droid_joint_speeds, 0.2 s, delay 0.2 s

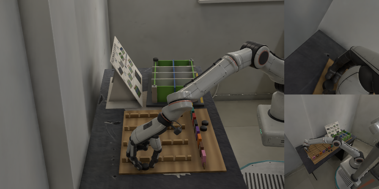R joints -45 48 60 -44 51 40, 682 533 29, 1 0 -100, 99 16 1, 25, tips 21 41 176, 34 87 178, 9 89 178, -14 57 93, -30 55 84. Torso joints 336. Base. Camera 462 1778 941, 16 -89 -43, -99 -16 -3

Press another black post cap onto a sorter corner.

[0.00, -0.03, -0.03, 0.01, 0.06, -0.06, 0.93, 0.000, 0.000, 0.000, 0.000, 0.000, 0.000, 0.000, 0.000, 0.000, 0.001, 0.001, -0.018, 0.002, 0.004, -0.018, 0.000, 0.000, 0.000, 0.00]
